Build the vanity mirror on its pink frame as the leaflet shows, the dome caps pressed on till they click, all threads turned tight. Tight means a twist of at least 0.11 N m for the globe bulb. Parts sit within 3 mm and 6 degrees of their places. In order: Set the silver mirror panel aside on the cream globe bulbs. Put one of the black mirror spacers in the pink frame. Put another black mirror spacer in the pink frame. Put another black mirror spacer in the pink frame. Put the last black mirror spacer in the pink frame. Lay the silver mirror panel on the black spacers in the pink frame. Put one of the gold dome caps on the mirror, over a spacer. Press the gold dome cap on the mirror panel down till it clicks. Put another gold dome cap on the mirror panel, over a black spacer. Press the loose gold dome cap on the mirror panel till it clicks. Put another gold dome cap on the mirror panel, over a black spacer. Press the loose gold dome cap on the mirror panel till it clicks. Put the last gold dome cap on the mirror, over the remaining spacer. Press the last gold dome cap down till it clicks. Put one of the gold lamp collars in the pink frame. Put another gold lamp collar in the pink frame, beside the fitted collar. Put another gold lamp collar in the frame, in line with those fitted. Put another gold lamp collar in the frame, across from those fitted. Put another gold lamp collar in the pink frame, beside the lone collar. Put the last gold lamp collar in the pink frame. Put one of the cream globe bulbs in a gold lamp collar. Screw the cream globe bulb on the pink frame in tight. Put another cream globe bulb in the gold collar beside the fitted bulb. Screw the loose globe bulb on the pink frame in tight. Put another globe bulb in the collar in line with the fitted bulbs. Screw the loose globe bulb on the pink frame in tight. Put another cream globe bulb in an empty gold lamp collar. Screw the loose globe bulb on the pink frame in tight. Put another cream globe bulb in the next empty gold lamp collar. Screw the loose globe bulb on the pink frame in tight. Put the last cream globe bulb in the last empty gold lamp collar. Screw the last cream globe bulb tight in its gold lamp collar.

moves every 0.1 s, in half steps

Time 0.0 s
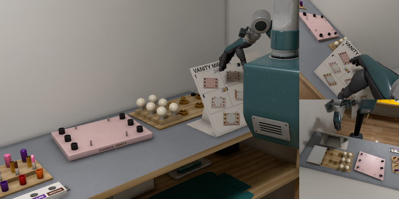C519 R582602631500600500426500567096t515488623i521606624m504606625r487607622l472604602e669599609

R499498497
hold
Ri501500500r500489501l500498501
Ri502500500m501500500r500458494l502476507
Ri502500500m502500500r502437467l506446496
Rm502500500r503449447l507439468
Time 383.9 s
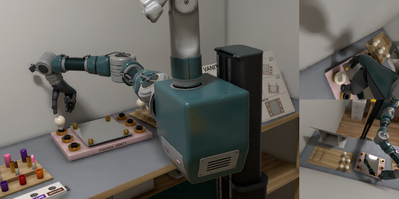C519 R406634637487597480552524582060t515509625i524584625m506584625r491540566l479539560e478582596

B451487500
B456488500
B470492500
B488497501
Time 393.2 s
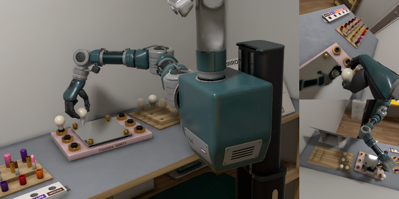C519 R425634622518597518432525431036t515520624i524570625m506571625r490543556l478542551e511582612

R444498452500398500500
R448498455500404500500
R456500462500414500500
R463498468500426500500
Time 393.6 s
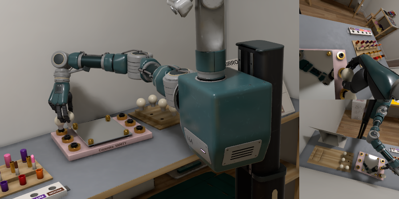C519 R414634614504597525488525404036t515520624i524570625m506571625r490543556l478542551e491584606

R476506478500448500500
R489516487500474500500
R500518496502492500500
R504510498
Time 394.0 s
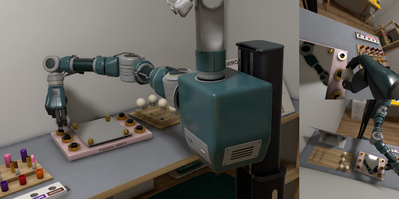C519 R411637612500597526505526403036t515520624i524570625m506571625r490543556l478542551e484585603

hold
hold
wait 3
R504498500
hold
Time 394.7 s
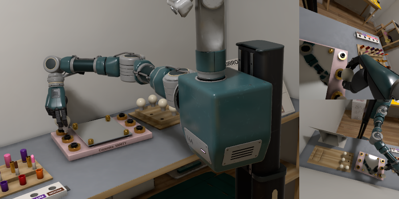C519 R411637612500597526505526403036t515520624i524570625m506571625r490543556l478542551e484585603

hold
hold
R504506496
R507516495
R507522495
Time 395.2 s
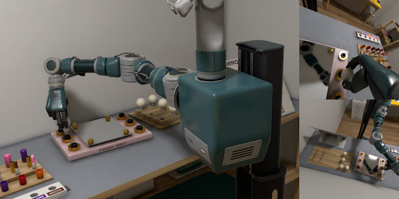C519 R412639612500597526505526403036t515520624i524570625m506571625r490543556l478542551e485585603

R504520496
R502514498
R502508498
hold
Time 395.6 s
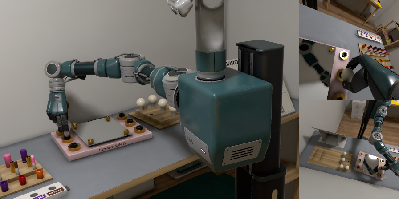C519 R412642612500597526505526403036t515519624i524570625m506570625r490543556l478542551e485585603

hold
R502500498
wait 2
R502500498500520500500t502520496i499490498m500490498
R502500498500548500500t502521495i499489497m500490497
R500500498500580502500t502522495
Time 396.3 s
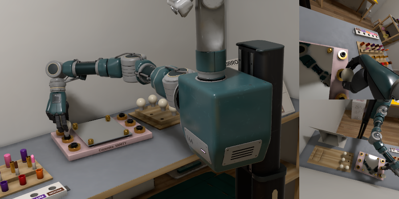C519 R412642612502597526496526403035t515519624i524570625m506570625r490543556l478542551e487585604

R500500500500604502500
R500500502500616502500
R500500502500620500500e556492522
R502500502500618500500
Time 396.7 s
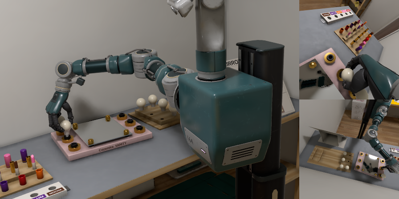C519 R411642612520597517427526436035t514520624i525569625m506570625r490543556l478542551e498583608

R502500502500616502500
R504500502500614502500e533496511
R506500501500614500500t505522495i498490498m499489497
R506500501500614500500
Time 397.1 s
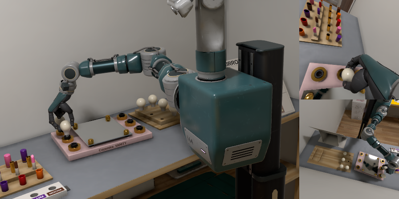C519 R411642612525597498404525507035t514520624i524570625m506571625r490543556l478542551e505582610

R506500501500614500500
R506502501502616500500
R506502499502618500500t503520495i498488497
R508502499500620500500
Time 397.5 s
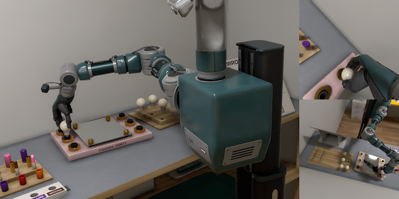C519 R411642612516597481438524574035t516521624i524571625m505571626r490543556l478542551e503581610

R508502499500620500500
R508500497500620498500
R507500495500620498500
R507500495500620498500
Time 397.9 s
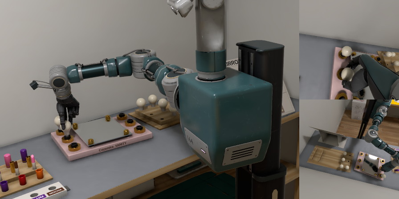C519 R412643612496597476513525596035t517521624i524571625m505571626r490543556l478542551e494583607

R507500495500620500500t500519496i499487497
R507500493500608500500
R505500492500592500500
R505500494498560498500
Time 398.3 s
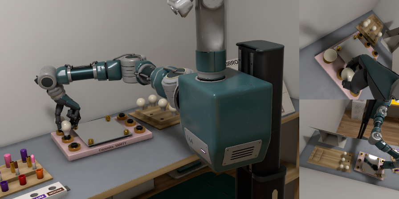C519 R412643613481597484570524567035t517521624i524571625m505571626r490543556l478542551e485586603

R503500494498528498500
R502500496500508500500
hold
hold
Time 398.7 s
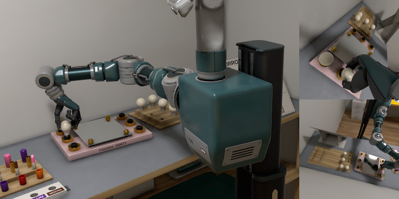C519 R412643613479597488582524552035t516520624i524571625m505570626r490543556l478542551e483587602

R502498498t500513498i499492499m500493498
R502496500500498500500t500503500i500498500m500498500
Rt500499500i500501500m500501500
R502496500500494500500t500499500i500501500m500501500
R502498500500482500500t500498500i500502500m500502500
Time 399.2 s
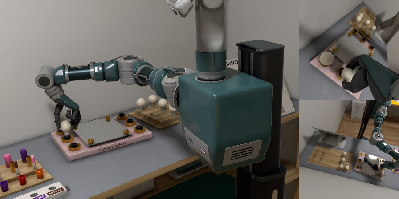C519 R412642613480597487580524555039t516519625i525573626m505573626r490543556l478542551e483587602

R502498500500466500500t500498500i500502500m500502500
R502498502500432500500t500494499i500507499m500508499r500499502l500499501
R500498502500400500500t499492500i499510500m501511499r500497503l501497503
R498498502500382500500t499494500i499508500m501508499r500498506l501498505
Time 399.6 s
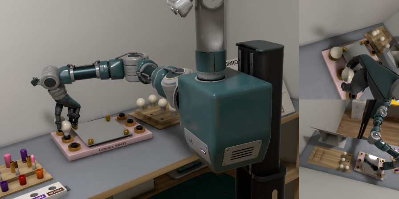C519 R411642613490597478541524588054t516512624i524581626m506582625r490541558l478539553e488585605

R498498500500378500500r500499504
R498498498500378500500l500500502
R498498498500378500500r500500502l500501503
R498498496498380500500
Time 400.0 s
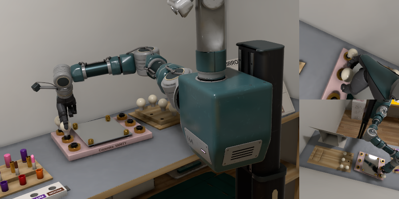C519 R411642613511597478461524589058t515510624i524583626m506583625r490540562l478540557e499581609

R498498496498380500500r500500502l500500503e541502512
R501498494500382502500r500500502
R499498494500382502500r500500502
R502498496500386500500r500500502
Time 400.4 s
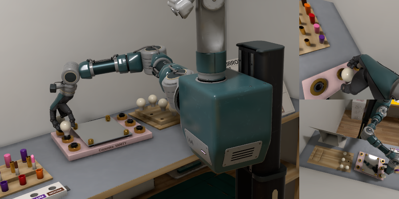C519 R412642612523597490412525541058t515510624i524583626m506584625r490540564l478539559e505581610

R501498494500388500500r500500502
R503498494500390502500
R503498494500390502500
R505498494500386500500
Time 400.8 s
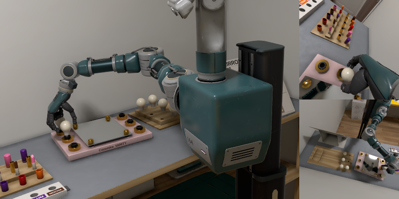C519 R412642612524597508409525468058t515510624i524583626m506584625r490540566l478539559e503582610

R505498494500382500500
R505498494500378500500
R507498495500378500500
R506500497500378500500e428512471
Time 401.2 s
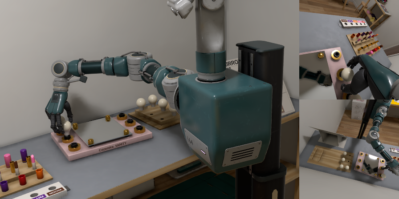C519 R412642612508597524472525408058t515510624i524583626m506584625r490540566l478539559e492585606

R508500499500378500500
R508498499500378500500
R508498501502378500500
R508498501502386498500
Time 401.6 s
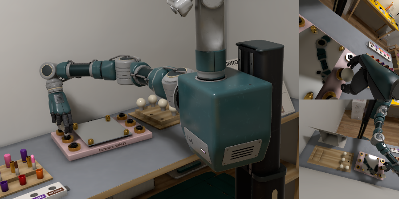C519 R411642612489597523542525413058t515510624i524583626m506584625r490540566l478539559e481587601

R508498503502402498500
R506498501500432498500e483492490
R504498500500466500500
R502498498
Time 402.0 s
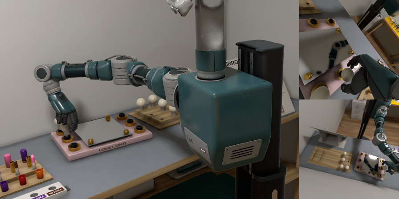C519 R412642613480597515579525444058t515510624i524583626m506584625r490540566l478539559e478586599

hold
hold
Rt500503500i500498500m500497500
Rt500505500i500495500m500495500
hold
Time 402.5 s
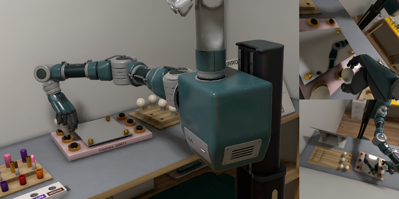C519 R412642613480597515579525444054t515512625i524581626m506581625r490540566l478539559e477586599

Rt500504500i500495500m500495500
Rt500504500i500495500m500495500
Rt500504500i500494500m500495500
Rt500504500i500494500m500495500
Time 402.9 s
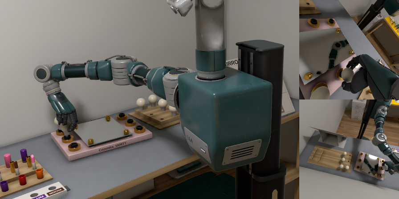C519 R412642613480597515579525444043t515517625i524575626m506575625r490540566l478539559e477586599

Rt500504500i500497500m500495500
Rt499500500m500499500
Rt500507499i499495499m500497499r500500499l501500500
Rt501515497i499491498m500493498r500500497l501500497
Rt502521495i499488497m500490497
R502498498500504500500r500500497
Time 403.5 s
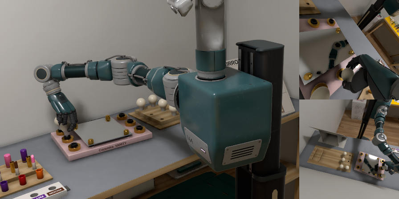C519 R412642613480597515579525444038t515520624i524573626m506573625r490540564l479539557e477586599

R502498498500522500500t501520495i499487497m500489497r500500497l501500498
R502498498502548500500r500500497l501501498
R500498496502580502500r500500497l500501498
R498500496500608502500t502520496m499489497r500500497l500500498
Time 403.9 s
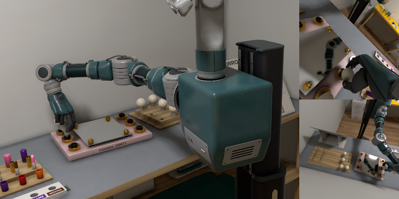C519 R412643612486597521558525423037t515520624i524572625m507573625r490540560l479540554e479586599

R498500498500622502500l500500498
R496498498500624500500t503520496r500501497l500501498
R496498500500624500500
R496500502500624502500
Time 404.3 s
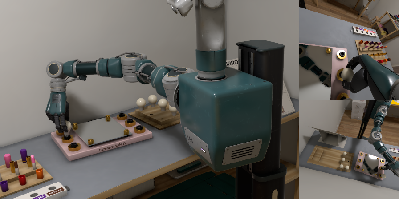C519 R411643612507597525480526405037t516520624i524572625m506573625r490541557l479541552e488585604

R498500502502626502500r499501499l500501499e566490528
R500498502502624502500
R500498504500620502500
R502500504500616502500t501521495i498488498r500502499
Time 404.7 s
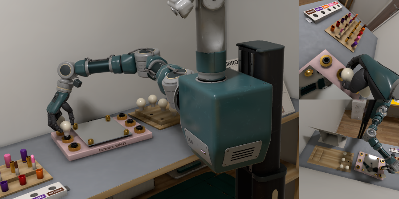C519 R411643612523597512415526453037t516520625i524572625m506572625r490542556l478542551e500582609

R502500504500614500500e531496509
R504500504500614500500
R504500504500614500500
R504500502500614500500
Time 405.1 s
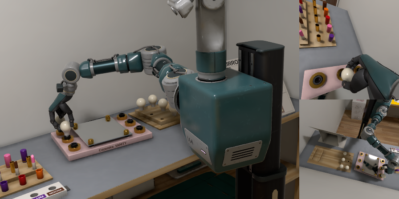C519 R411643612524597493407525527037t516520624i524572626m506572625r490543556l478542551e505581610

R506500503500616500500
R506500503500620500500
R506500501500624500500
R506498501500626500500
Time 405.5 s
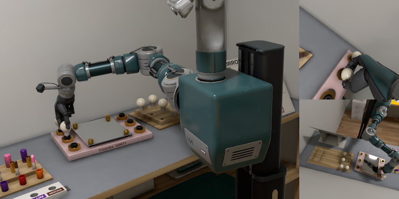C519 R411643613511597478457525587037t516520624i524572626m506572625r490543556l478542551e501581609

R508498501500626500500
R508500499500624500500
R506500497500624500500
R506498497500624498500
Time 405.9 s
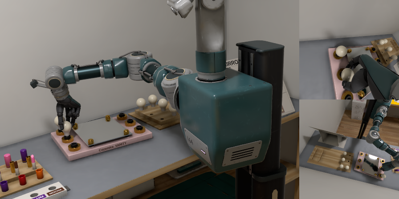C519 R412643613489597478539525589037t515520624i524572626m506572625r490543556l478542551e490585606

R506498497500618498500e446514477
R505498494500602500500
R504498496500574500500
R504498496500538500500
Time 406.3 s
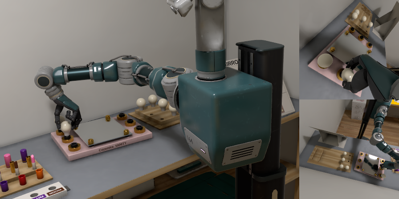C519 R412643613478597490587524542037t515520624i524572626m506572625r490543556l478542551e482587601

R502498498t502518496i499490497m500492497
Rt502515497i499492498m500493498
hold
Rt501512498i499493499m500495499
Rt500505500i500497500m500498500
R502498498500498502500t500499500i500501500m500501500
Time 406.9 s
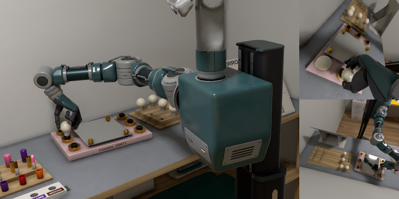C519 R412643613478597491589524538039t515519625i524573626m506573626r490543556l478542551e481587601

Rt500499500
R502500498500496500500t500498500i500501500m500501500
R502500500500484500500t500498500i500502500m500502500
R502498500500468500500t500495500i500506500m500505500r500499501l500500501
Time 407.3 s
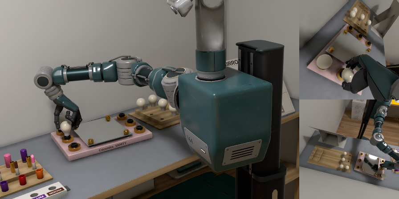C519 R412643613478597490587524542043t515517625i524574626m506575626r490543556l478542551e482587601

R502498502500436500500t500493500i500509500m500509500r500498504l501498503
R500498502500406500500r500499503l501497504
R500498502500388500500r500498506l500499504
R500498500500384500500r500499504l500499502
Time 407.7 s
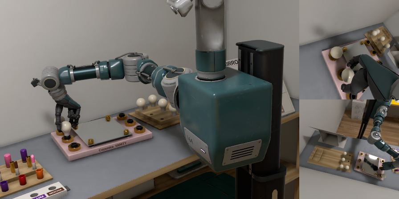C519 R411643613488597479550524583058t515510625i524583626m506583626r490541560l479540555e488585605

R498498498500384500500l500500502e550486523
R498498498500384502500r500500502l500500502
R498498498500384502500r500500502
R498498498500384500500r500500502l500500502e545492514
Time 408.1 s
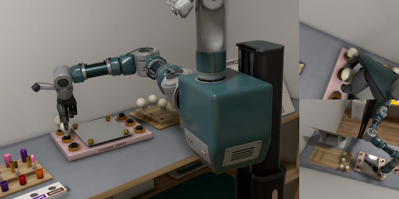C519 R411643613509597477465524590059t515510625i524583626m506584626r490540564l478540558e499582609

R498498496500384500500r500500502
R499498494500384500500l501500501
R501498494500386500500l501500501
R501498494500388500500
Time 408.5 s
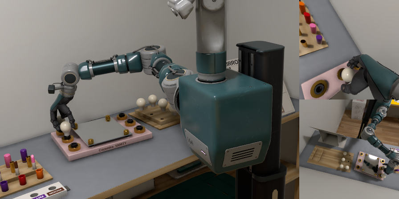C519 R411643612523597489415525546059t515510625i524583626m506584626r490540566l479540559e505580610

R500498496500390500500
R502498496500390502500
R503498494498388500500
R505498492500384500500
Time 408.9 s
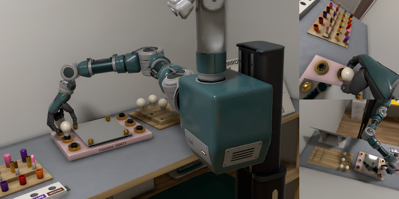C519 R412643612524597509410526465059t515510625i524583626m506584626r490540566l479539559e503581610

R503498492500382500500
R505498494500382500500
R506498497500382500500
R508498497500384500500e434512474
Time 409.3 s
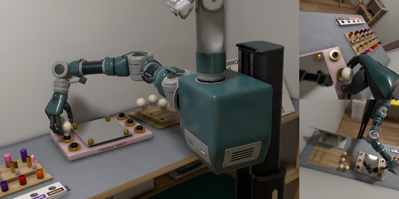C519 R412643612510597524465526410059t515510625i524583626m506584626r490540566l479539559e492585606

R508498497500384500500e434508472
R506498499500384500500e437506470
R506500501500382500500
R508498501500384500500
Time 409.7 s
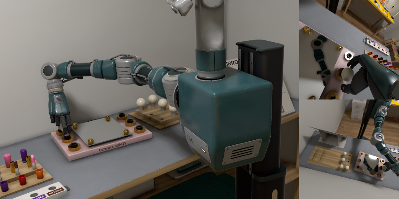C519 R411643613490597523541525412059t515510625i524583626m506584626r490540566l479539559e481586601

R508498501500396500500
R506498501500412500500
R504500500502442498500
R504500498502472500500
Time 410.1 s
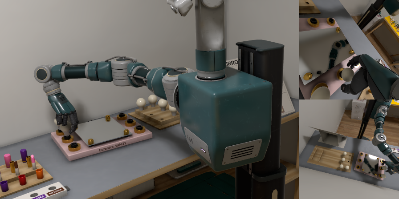C519 R412643613480597515580525446059t515510625i524583626m506584626r490540566l479539559e477587599

R504498498
R504498500500500500500
hold
hold
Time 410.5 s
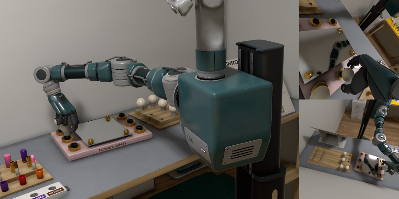C519 R412643613480597515581525447059t515510625i524583626m506584626r490540566l479539559e477587599

Rt500503500i500497500m500496500
Rt500504500i500496500m500495500
Rt500504500i500496500m500495500
Rt500504500i500495500m500495500
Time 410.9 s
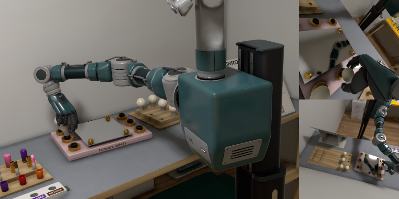C519 R412643613480597515581525446051t515513625i524579626m506579626r490540566l479539559e477587599

Rt500504500i500494500m500495500
Rt500504500i500494500m500494500
Rt500504500i500493500m500494500
Rt500505500i500493500m500499500
